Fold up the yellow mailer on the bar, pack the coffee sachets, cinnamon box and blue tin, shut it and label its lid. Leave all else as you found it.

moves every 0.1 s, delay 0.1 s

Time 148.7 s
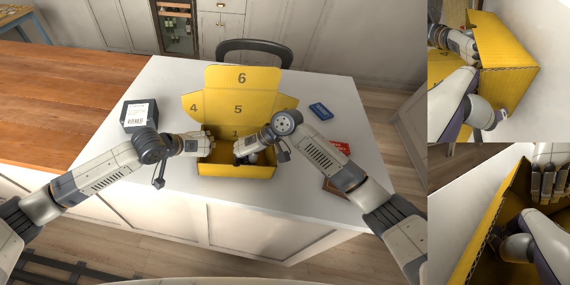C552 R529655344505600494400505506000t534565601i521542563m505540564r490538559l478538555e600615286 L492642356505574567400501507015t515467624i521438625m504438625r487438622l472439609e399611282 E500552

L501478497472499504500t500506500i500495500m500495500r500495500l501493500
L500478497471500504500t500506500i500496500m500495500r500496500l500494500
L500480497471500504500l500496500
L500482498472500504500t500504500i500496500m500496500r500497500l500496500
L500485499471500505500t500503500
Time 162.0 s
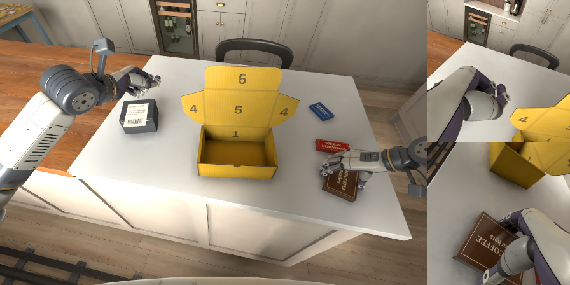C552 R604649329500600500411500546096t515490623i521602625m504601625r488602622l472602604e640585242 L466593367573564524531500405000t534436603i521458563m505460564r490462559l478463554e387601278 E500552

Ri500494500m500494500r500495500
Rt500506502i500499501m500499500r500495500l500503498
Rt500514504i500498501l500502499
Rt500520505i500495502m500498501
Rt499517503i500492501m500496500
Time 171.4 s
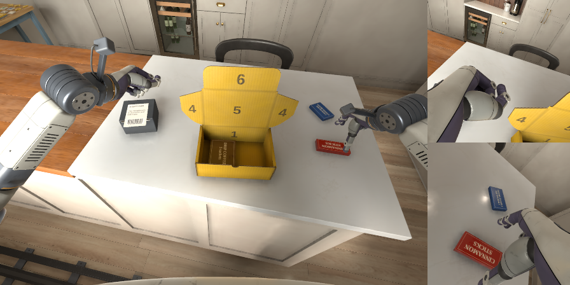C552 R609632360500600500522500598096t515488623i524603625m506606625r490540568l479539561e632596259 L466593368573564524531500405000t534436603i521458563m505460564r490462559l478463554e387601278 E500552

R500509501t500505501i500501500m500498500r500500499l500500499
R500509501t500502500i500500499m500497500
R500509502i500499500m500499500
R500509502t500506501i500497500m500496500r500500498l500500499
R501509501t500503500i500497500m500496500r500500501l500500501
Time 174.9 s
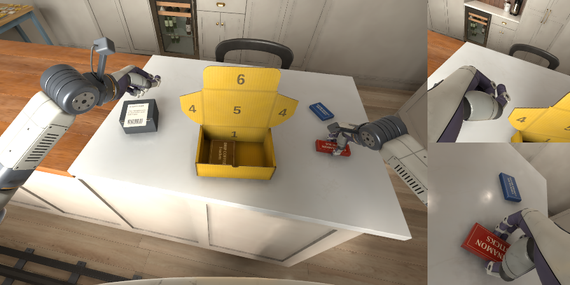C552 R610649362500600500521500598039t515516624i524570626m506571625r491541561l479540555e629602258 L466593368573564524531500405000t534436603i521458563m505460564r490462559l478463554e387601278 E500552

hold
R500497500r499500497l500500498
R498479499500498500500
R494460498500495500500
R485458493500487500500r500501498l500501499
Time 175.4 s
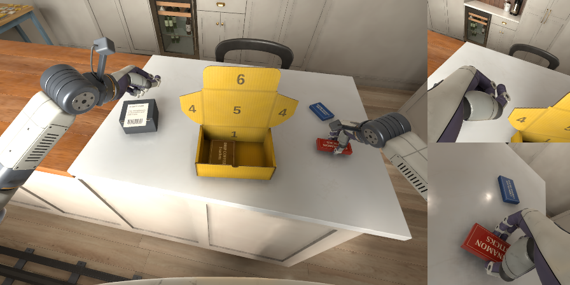C552 R609644361500600500520500598039t515516624i524570626m506570625r490540558l479540552e629601258 L466593368573564524531500405000t534436603i521458563m505460564r490462559l478463554e387601278 E500552

R476469489500479500500
R472481487500475500500
R471488488500474500500
R470491488500474500500t502517497r500502499l500501499
R470492488500474501500
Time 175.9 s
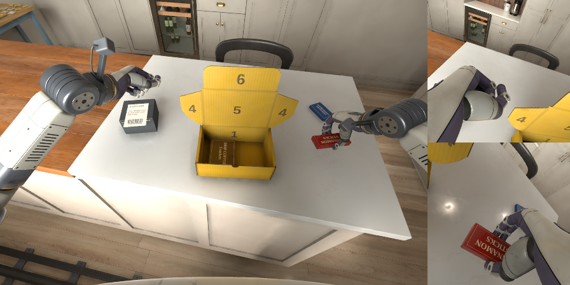C552 R597632356501600500482500598039t515516624i524570626m506570625r490541556l478541551e634593257 L466593368573564524531500405000t534436603i521458563m505460564r490462559l478463554e387601278 E500552

R470491487500474501500
R471491487500474500500
R471491487500474500500
R470492487500474500500
R469492488500474500500
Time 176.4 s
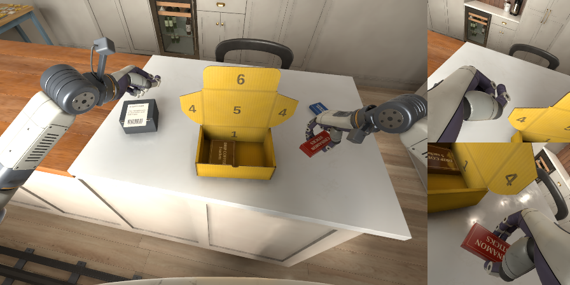C552 R582627349500600500440500580039t516516624i524570626m506570625r490543556l478542551e635591259 L466593368573564524531500405000t534436603i521458563m505460564r490462559l478463554e387601278 E500552

R469492490500474500500
R465493492499474501500
R460494495499474501500
R454496500500475500500
R449498506500476500500
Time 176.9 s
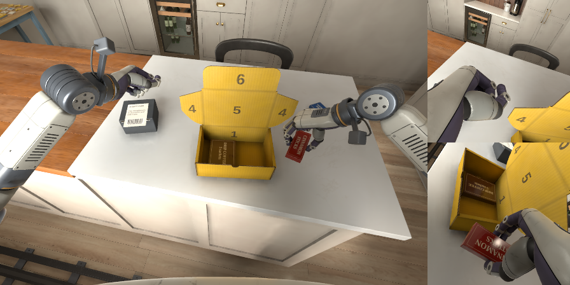C552 R564624345500600500411500546039t516516624i524570626m506570625r490543556l478542551e629595268 L466593368573564524531500405000t534436603i521458563m505460564r490462559l478463554e387601279 E500552

R446500509500477500500
R446500510500478500500
R454499508500481500500
R465499506500486500500
R481500503500492500500
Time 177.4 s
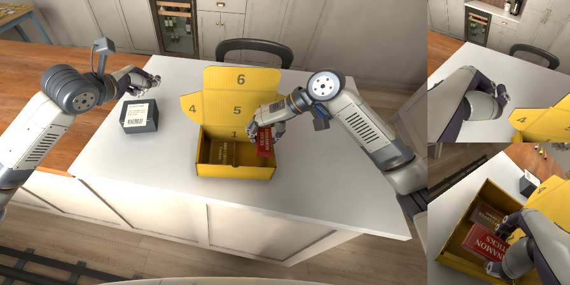C552 R539624349500600500400500510039t516516624i524570626m506570625r490543556l478542551e612601288 L466593368573564524531500405000t534436603i521458563m505460564r490462559l478463554e388601278 E500552

hold
hold
hold
hold
R499523501
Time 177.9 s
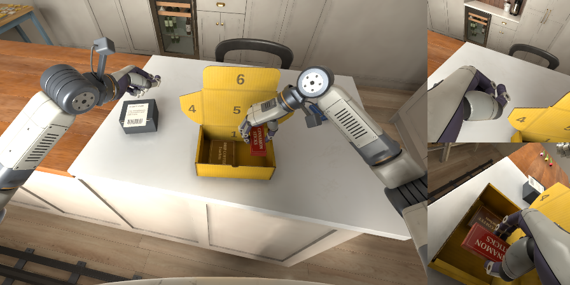C552 R535624350500600500400500505039t516516624i524570626m506570625r490543556l478542551e607602292 L466593368573564524531500405000t534436603i521458563m505460564r490462559l478463554e387601278 E500552

R498546501
R498556501
R498548501
R499535501
R500522500t500513498i499493498m500494498
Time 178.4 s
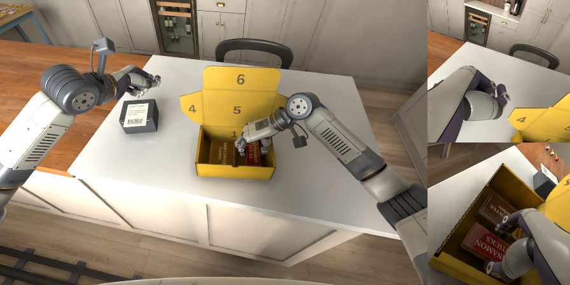C552 R535645350500600500400500505039t516516624i524570626m506570625r490543556l478542551e606608288 L466593368573564524531500405000t534436603i521458563m505460564r490462559l478463554e387601278 E500552

R500509500t500504500i500498500m500498500
R500503500t500499500i500501500m500501500
Rt500497500i500503500m500503500
Rt500496500i500505500m500505500
Rt500495500i500511500m500509500r500498504l500498504
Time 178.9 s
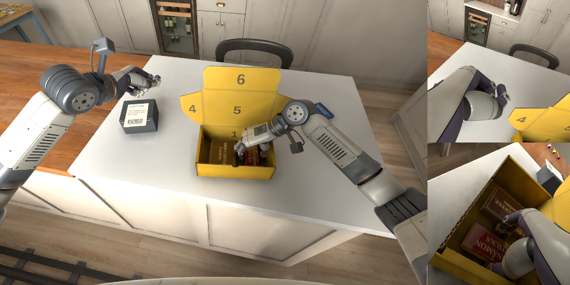C552 R535649350500600500400500505044t516513624i524572626m506573625r490543556l478542551e605610287 L466593368573564524531500405000t534436603i521458563m505460564r490462559l478463554e387601278 E500552

Ri500511500m500507500r500499504l500499503
Ri500509499m500505500r500498507l501498506
Rt499499500i500501500l501500503
Rt499502500i500497500r500500504l500500503
Rt500505500r500500502l500500502
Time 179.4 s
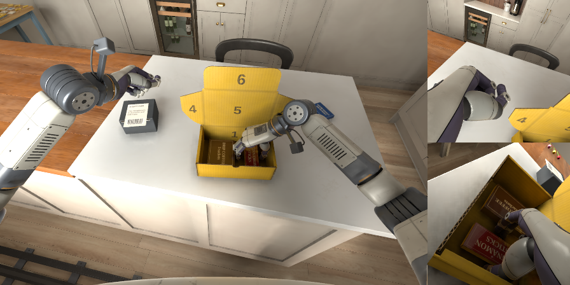C552 R535649350500600500400500505058t515508625i524583625m507581625r490540563l479540557e605610287 L466593368573564524531500405000t534436603i521458563m505460564r490462559l478463554e387601278 E500552

Rr500500502
hold
Rt500501500r500500501l500500501
R500488498t500499500
R499467496t500499500
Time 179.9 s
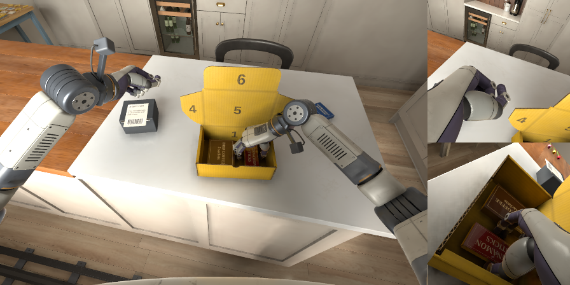C552 R535648350500600500400500505052t515513625i524581625m507581625r490540566l478540559e605610287 L466593368573564524531500405000t534436603i521458563m505460564r490462559l478463554e387601278 E500552

R502450494500502500500i500501500m500501500l501499501
R506445492500505500500t500499500
R515456491500511500500t500498500i500502500m500502500
R528472493500518500500i500502500
R536487494499524500500t500497500i500503500m500503500
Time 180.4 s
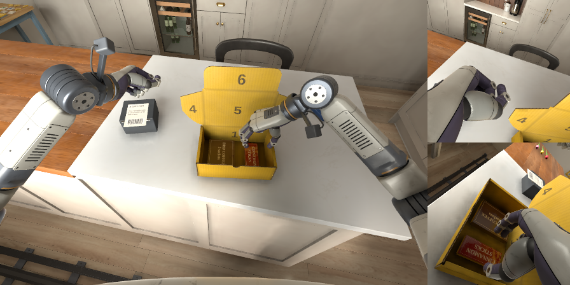C552 R539626347500600501401500516056t515511625i524582625m507582625r490540566l479539560e611604288 L466593368573564524531500405000t534436603i521458563m505460564r490462559l478463554e388601278 E500552

R539496495499526500500t500498500i500502500m500502500
R539499496500526501500t500498500i500502500m500502500
R539500496500526500500
R538500496500526500500t500498500i500502500m500502500
R537500496500525500500t500498500
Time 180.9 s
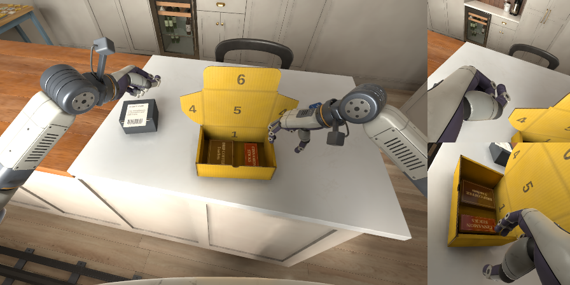C552 R558624345500600500418500558061t515509625i524585625m507585625r490540566l479539560e625599272 L466593368573564524531500405000t534436603i521458563m505460564r490462559l478463554e387601278 E500552

R537500497500525500500t500497500i500502500m500502500
R537500500500526500500m500502500
R534501505500526500500t500498500i500502500m500502500
R531502513499526500500i500502500
R526503521499526500500t500498500i500503500m500502500
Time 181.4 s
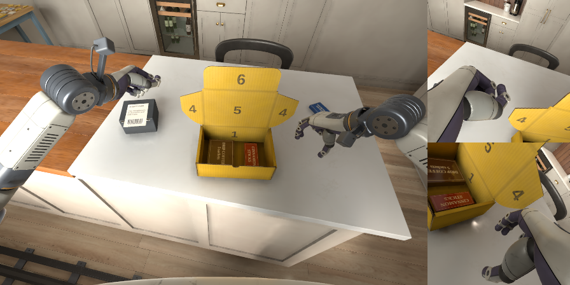C552 R576624345500600500452499588067t515506625i524588625m507588625r490540566l479539560e635592258 L466593368573564524531500405000t534436603i521458563m505460564r490462559l478463554e387601279 E500552

R522504528500526500500i500502500
R520504531500526499500t500497500i500502500m500503500
R520505532500526499500t500498500
R519504533500526499500t500498500i500502500m500502500
R519504533500526500500
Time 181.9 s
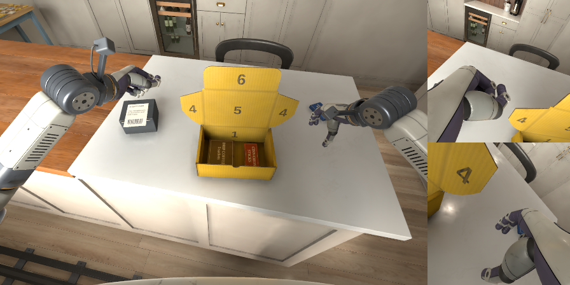C552 R588626359500600500496500600073t515503625i524591626m507591625r490540566l479539560e630597264 L466593368573564524531500405000t534436603i521458563m505460564r490462559l478463554e387601278 E500552

R519504533500526500500t500498500i500502500m500502500
R519505534500526499500
R519505534500526499500t500497500i500502500m500502500
R519505533500526499500t500498500
R520504533500526499500t500498500i500502500m500502500
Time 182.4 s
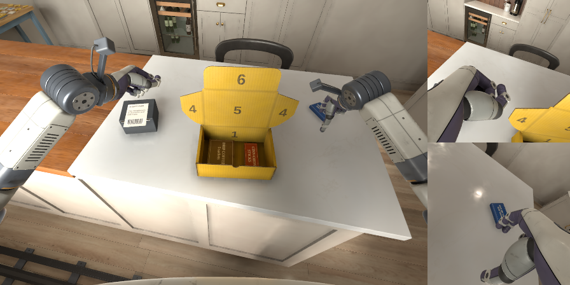C552 R598628376499600500541501591079t515500625i524594626m507594625r490540566l479539560e620602278 L466593368573564524531500405000t534436603i521458563m505460564r490462559l478463554e387601278 E500552

R520504533501526499500
R519504534501526500500t500498500i500502500m500503500
R519505534500526500500
R519504534500526500500t500498500i500502500
R519504533500525499500
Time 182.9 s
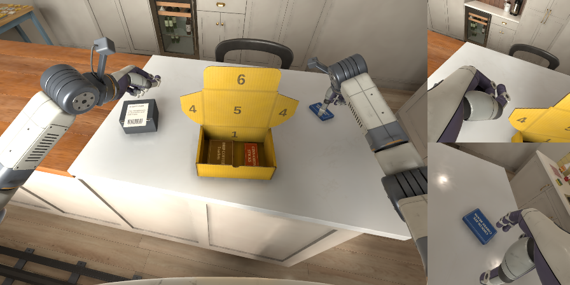C552 R608630393499600500577501564084t515497625i524596626m507597625r490540566l479539560e606601295 L466593368573564524531500405000t534436603i521458563m505460564r490462559l478463554e387601278 E500552

R518504530500523499500t500499500i500502500m499502500
R514503525500519499500
R509502516500513499500m500501500
R504500507
hold
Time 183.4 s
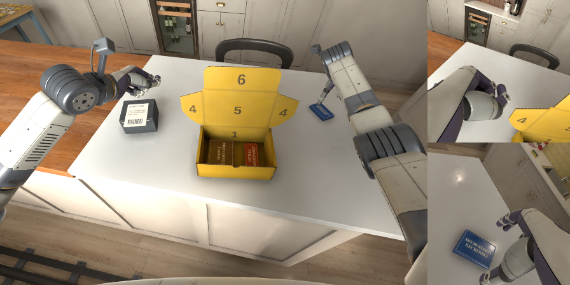C552 R615632405500600499594500535088t515496624i524599626m506598625r490540566l479539560e590588312 L466593368573564524531500405000t534436603i521458563m505460564r490462559l478463554e388601278 E500552

hold
hold
R500519505i500499500
R499537510t500505501i500498500m500497500l500500499
R498540509t500504500i500496500m500495500l500501500
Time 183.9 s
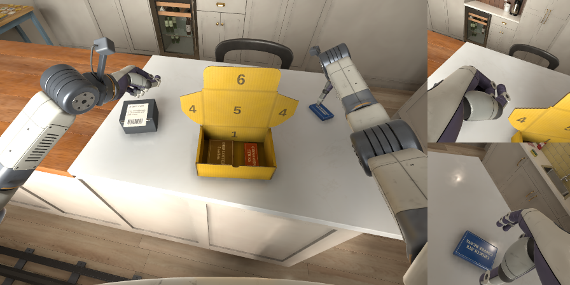C552 R615636406500600500594500535087t515496625i524598626m507598625r490540566l479539560e588587313 L466593368573564524531500405000t534436603i521458563m505460564r490462559l478463554e387601279 E500552

R499531505i500496500m500495500l500501500
R500521501t500502499i500496500m500496500l500500501
R500514499t500501500i500499500m500498500l500499500
R500507498t500507501i500496500m500495500r500500499l500500498
R500503500t500504500i500499500m500498500r499500500l500500499
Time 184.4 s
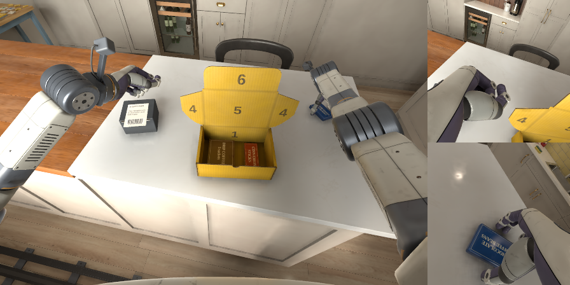C552 R615649408500600500593500535076t515501625i524593626m506592625r490540566l479539560e578581319 L466593368573564524531500405000t534436603i521458563m505460564r490462559l478463554e387601278 E500552

Rt500508500i500497500m500497500r500500499l500500499
Rt500501499i500496500m500495500r500500501l500500501
Rt500503500
Rt500503500i500496500m500495500
Rt500504500i500496500m500495500
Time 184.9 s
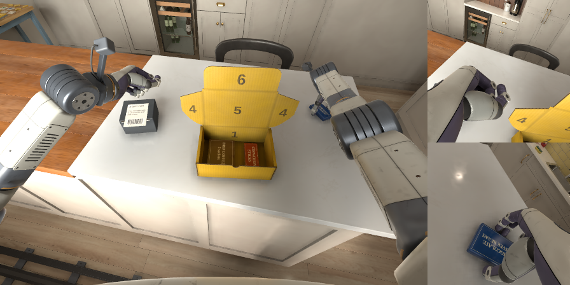C552 R615649408500600500593500536063t515508625i524587626m506585625r490540566l478539559e577580319 L466593368573564524531500405000t534436603i521458563m505460564r490462559l478463554e388601278 E500552

Rt500503500i500496500m500495500
R500500500t500504500i500495500m500495500
Rt500504500i500495500m500495500
Rt500499500i500495500m500500499
Ri500495500m500501500
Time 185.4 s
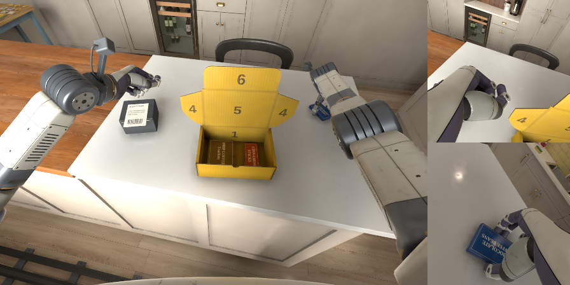C552 R615649408500600500593500535053t515511625i524580626m506580626r490540566l478539560e577580319 L466593368573564524531500405000t534436603i521458563m505460564r490462559l478463554e387601278 E500552

Rt500503500i500499500m500498500
Rt501511499i499497499m500495499r500500498l501500499
Rt501517498i499495499m500492498r500500497l501500497
Rt501517498i499493499m500492498r500500497
Rt501517498i500491499m500491498r500500497l501500497
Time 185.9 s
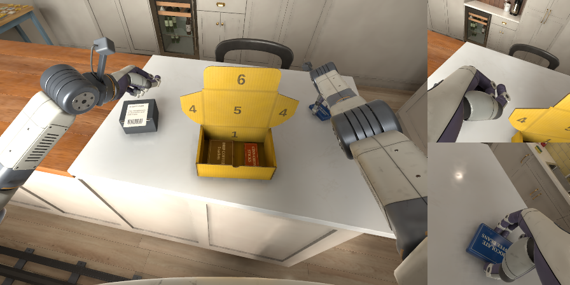C552 R615649408500600500593500535051t515513624i524579625m506579625r490540564l479539558e577580319 L466593368573564524531500405000t534436603i521458563m505460564r490462559l478463554e387601278 E500552

Rr500500497
Rr500500497l500500498
Ri499492499r500500497l500500498
hold
Rr500501497l500501498
R500498500e506506497
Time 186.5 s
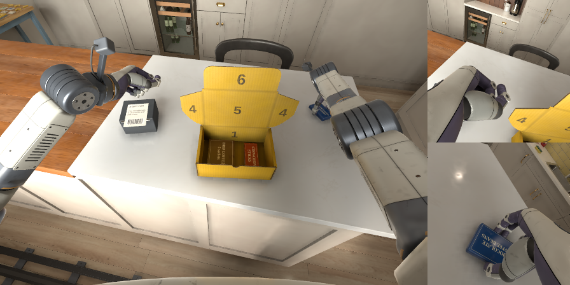C552 R615649408500600500593500535051t515513624i524579625m507579625r490540559l479539554e577580319 L466593368573564524531500405000t534436603i521458563m505460564r490462559l478463554e387601278 E500552

R500487500500499500500e519517490
R499474499500498500500r499501499l500501499e526521485
R498466496500497500500e527518484
R495471489500492500500
R490480482500486501500t500517498r500501499l500501499
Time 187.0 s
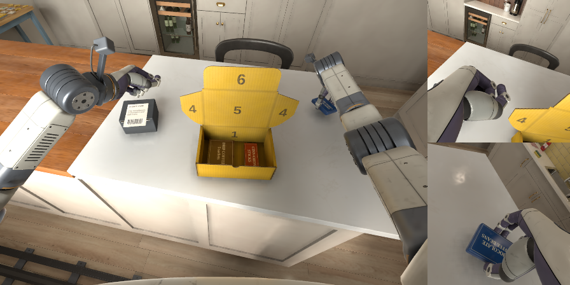C552 R614639407501600500592499539051t515513624i524579625m507579625r490542557l478541552e585587314 L466593368573564524531500405000t534436603i521458563m505460564r490462559l478463554e387601278 E500552

R487486477500482501500
R484489473500479500500
R482492470500476500500
R481494467500474501500
R481494467500473501500
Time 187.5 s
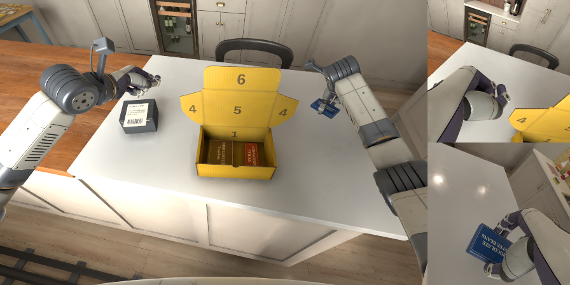C552 R607633394501600500574499568051t515513624i524579625m507579625r490542556l478542551e602600298 L466593368573564524531500405000t534436603i521458563m505460564r490462559l478463554e387601278 E500552

R480493467500473501500
R480493468500473500500
R480494468500474500500e527497468
R481494468500474501500
R481494467500474501500
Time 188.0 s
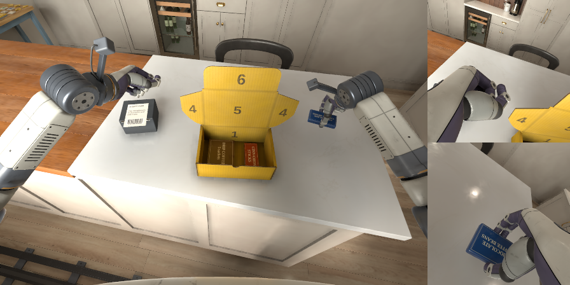C552 R597630377501600500536499593051t515513624i524579625m507579625r490542556l478542551e617604280 L466593368573564524531500405000t534436603i521458563m505460564r490462559l478463554e387601278 E500552

R481494467500473501500
R481494468500473501500
R481494469500474501500
R481494468500474501500
R481494468499474501500
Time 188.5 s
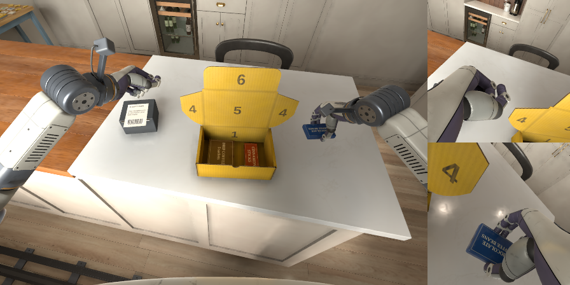C552 R588627360501600500491500600051t515513624i524579625m507579625r490542556l478542551e628599266 L466593368573564524531500405000t534436603i521458563m505460564r490462559l478463554e387601278 E500552

R480493469500474500500
R478494471500474500500t502517498r500501500
R473494475500474501500
R466495481500474501500
R457497491500475501500
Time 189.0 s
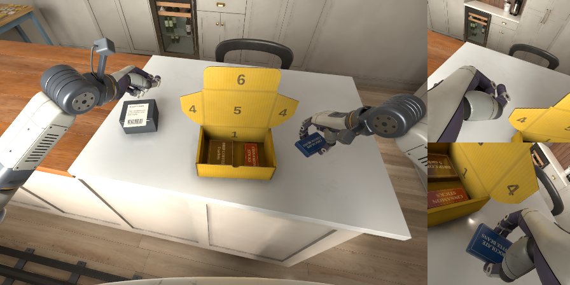C552 R576624346500600501448500585051t515513624i524579625m507579625r490543556l478542551e634592259 L466593368573564524531500405000t534436603i521458563m505460564r490462559l478463554e387601278 E500552

R450499500499476500500
R445499506499477500500
R443500508500478500500
R444500508500479500500
R444499506500478500500
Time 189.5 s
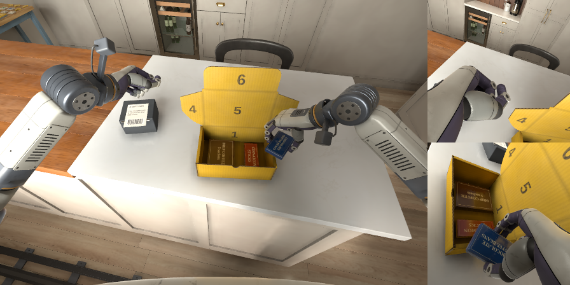C552 R550624346500600500418500557051t515512624i524579625m507579625r490543556l478542551e624600273 L466593368573564524531500405000t534436603i521458563m505460564r490462559l478463554e388601278 E500552

R445499506500478501500
R444500507500478501500
R444500507500479500500
R445499507500479500500
R454499506500482500500
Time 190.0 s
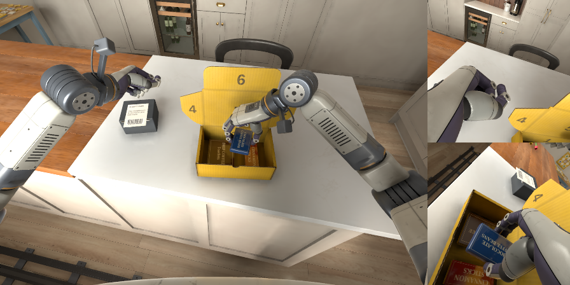C552 R522624349500600500402500522051t515512624i524579625m507579625r490543556l478542551e603605293 L466593368573564524531500405000t534436603i521458563m505460564r490462559l478463554e387601278 E500552

R466499504501487500500
R481500501501493501500
hold
R501500500
R502499500500500500500
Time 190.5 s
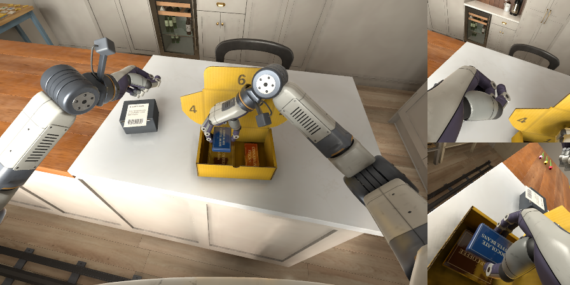C552 R510624351500600500400500506051t515512624i524579625m507579625r490543556l478542551e591604302 L466593368573564524531500405000t534436603i521458563m505460564r490462559l478463554e388601278 E500552

hold
hold
R499520501
R500539501
R501545501
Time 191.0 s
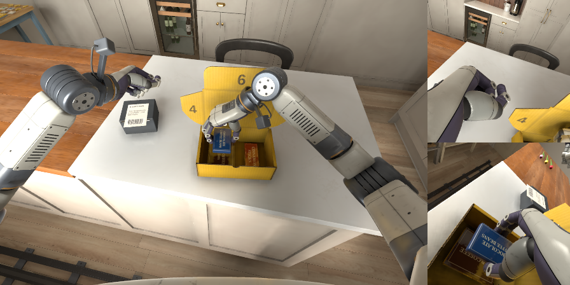C552 R510629351500600500400500506051t515512624i524579625m507579625r490543556l478542551e591605302 L466593368573564524531500405000t534436603i521458563m505460564r490462559l478463554e388601278 E500552

R501536502
R500526501
R499517500t500513499i500494500m499493499
R499508500t500504500i500498500m500498500
Rt500499500i500501500m500501500
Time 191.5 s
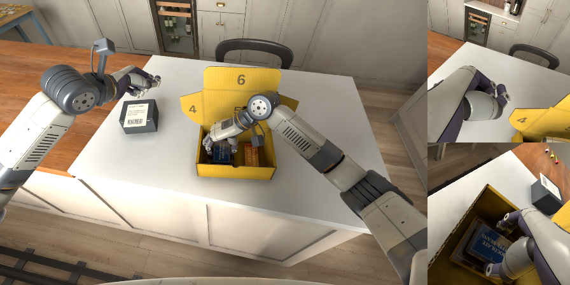C552 R510644351500600500400500506051t515512624i524579625m506579625r490543556l478542551e590610297 L466593368573564524531500405000t534436603i521458563m505460564r490462559l478463554e387601278 E500552

Rt500497500i500503500m500503500
Rt500495500i500505500m500505500
Ri500506500m500506500r500498503l501498502
Rt500498500m500504500r500497504l500499503
Rr500500505l501498506
Rt500501500r500499503l500499503
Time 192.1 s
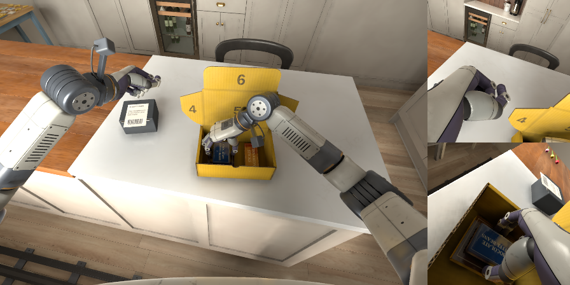C552 R510644351500600500400500506063t515507625i524586625m506585625r490541559l478541553e590611297 L466593368573564524531500405000t534436603i521458563m505460564r490462559l478463554e387601278 E500552

Rr500500502l501498503
Rr500500502l501499503
Rr500500502
Rr500500502
Rr500500502
R502489498r500500502l500500501
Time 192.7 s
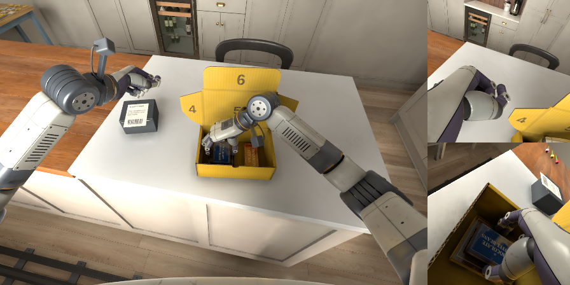C552 R510644351500600500400500506063t515508625i524586625m506586625r490541564l479539559e590611297 L466593368573564524531500405000t534436603i521458563m505460564r490462559l478463554e387601278 E500552

R504470493
R507454490500503500500t500503500i500498500m500498500
R509448489501506501500t500507500i499496500m500496500r500500499l500501498
R511449491502512503500t500502500i500499500m500499500r500499500l500501500
R513450493504519504500t500507500i500496500m500496500r500500499l500500499
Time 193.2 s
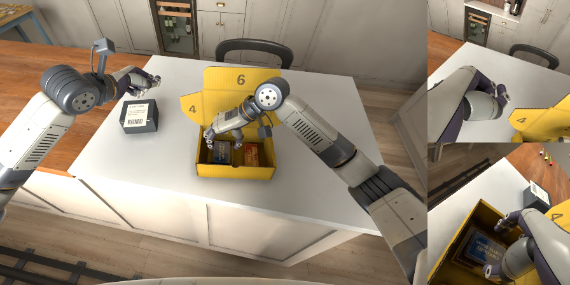C552 R512628348499600501400499510058t515510625i524584625m506584625r490541565l479539559e594607298 L466593368573564524531500405000t534436603i521458563m505460564r490462559l478463554e387601278 E500552

R515453495505525504500t500501500i500499500m500499500r500500501l500500501
R516455496505527505500t500507500i500496500m500496500r500500499l500500499
R516456496505528505500t500501500i500499500m500499500r500500501l500500501
R515457496505528505500t500506499i500496500m500496499r500500499l500500499
R514457497506528505500t500501500i500499500m500499500r500500501l500500501
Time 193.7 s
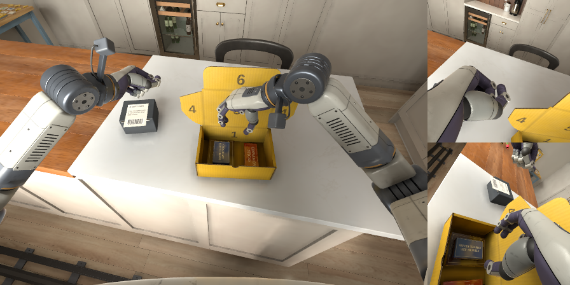C552 R519604346494599511413490548048t515517625i524580625m506580625r490540565l479539559e603602296 L466593368573564524531500405000t534436603i521458563m505460564r490462559l478463554e387601278 E500552

R513458499506528506500t500506499i500496499m500496499r500500499l501500500
R511460503505528506500t499500500i500499500m500500501r500500501
R507463508505528505500t500506499i500496500m500497500r500500499
R503467514505528505500t500499500i500500501m500500501r500500501l500500501
R499470520506528505500t500504500i500497500m500497500r499500500l500500499
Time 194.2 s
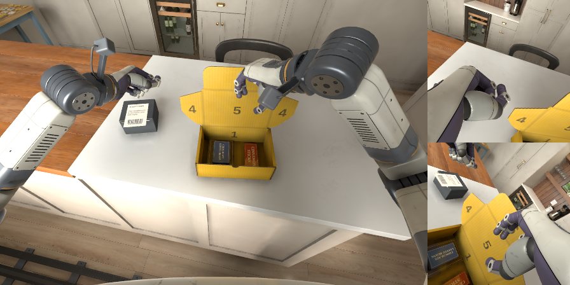C552 R525583347493597524448476582041t515521624i524577625m506577625r490540565l479539559e603596301 L466593368573564524531500405000t534436603i521458563m505460564r490462559l478463554e387601278 E500552

R497474525506528505500t500500501i500495500m500495500r500500501l500500501
R497477529506528504500t500502500i500497499m500498499l500499500
R498484530505525504500t500507499i500495499m500496499r500500498l500500498
R499493529504520503500t500502500i500499500m500499500r499500500l500501500
R501500522503513502500t500506499i500497500m500496500r500500499l500501499
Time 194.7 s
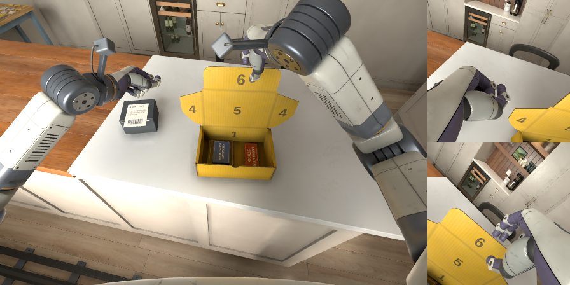C552 R525570360500594535493465593032t515525624i524572625m506573625r490540565l479539559e590588312 L466593368573564524531500405000t534436603i521458563m505460564r490462559l478463554e388601278 E500552

R501501512t500499500i500501500m500500501r500500501l500500501
R501500503501502500500t500496500i500499500m500499500
Rt500495501r500500501
R500500499500500500500
Li500500501
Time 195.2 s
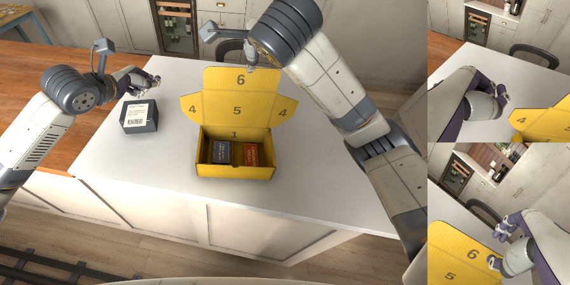C552 R525570366502593538506462592030t515525624i524570625m506570625r490540566l478539559e586587314 L466593368573564524531500405000t534436603i521458563m505460564r490462559l478463554e387601278 E500552

Lt500505505i499505512m500501504
Lt496525518i499500539m500500522r500500501
Lt488554523i502471559m500474552r501499504l500499501
Lt484562514i507435547m501441554r501500503l501499503
Lt486551502i504443521m501442534r500498505
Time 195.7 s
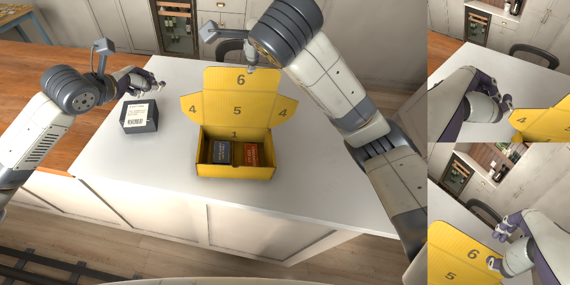C552 R525570366502593538505462592031t515523624i524569625m506570625r490540566l478539559e586587314 L466593368573564524531500405000t531461622i520458605m505459592r490462560l478463555e387601278 E500552

Lt491528496i500467500m501464508r500499503l501500502
Li499487497m500482499
Li499493498m500490499r500499502l500499501
hold
R500501500t500501500i500501500 Ll500499501
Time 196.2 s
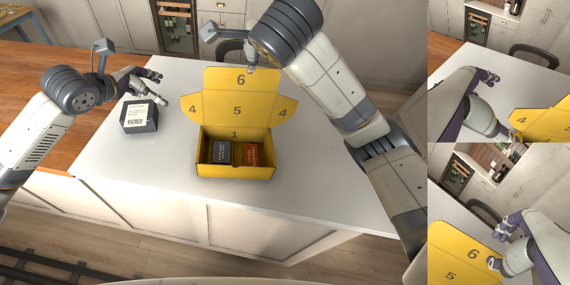C552 R525570366502593538505462592031t515523624i524569625m506570625r490540566l478539559e586587314 L466593368573564524531500405096t516512623i524395625m506395625r490460565l479462558e387601278 E500552

R500506502t500506499i500499500m500498500 Ll500500501
R500511505t500505500i500496500m500496500
R500514506m500496500
R500515506t500503500i500496500m500496500
R500515506t500503500i500496500m500496500
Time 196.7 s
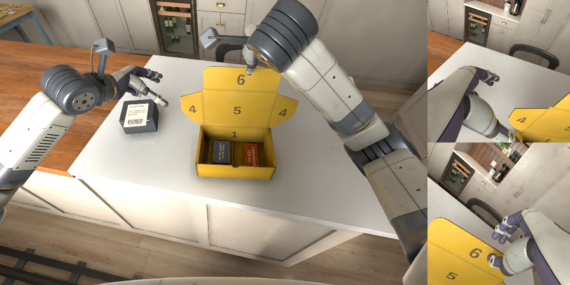C552 R525574367502593538505462592023t515528624i524567625m506567625r490540566l478539559e587589312 L466593368573564524531500405096t515513623i524394624m506394625r490460566l478461559e387601278 E500552

R500514506t500502500i499500500m500499500
R500512505t500507498i499498499m500497499r500500499l501500499
R500509504t500501500i500499500m500499500r500500501l501500500
R500505502t500506498i500496499m500497499r500500499l500500499
Rt501510497i500494499m500495498r500500497l500500497
